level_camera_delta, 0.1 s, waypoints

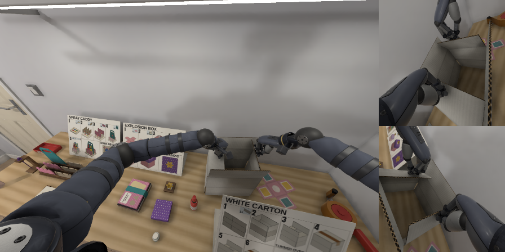R 345 498 397, 0 100 0, -49 0 87, 0, tips 14 50 121, 21 46 124, 6 52 125, -13 51 121, -28 53 110. L 152 527 408, 3 100 2, -74 3 -67, 0, tips 12 -51 121, 20 -43 122, 4 -53 126, -12 -51 122, -28 -53 109. Base. Camera 1565, 0 63 78, 100 0 0

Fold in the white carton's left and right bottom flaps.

R476509502500491501500t506526484i497485491m499489495r500501500l500500500 L505514499500501499500t507475485i499512494m501512494r500499500l500499500 B500500500
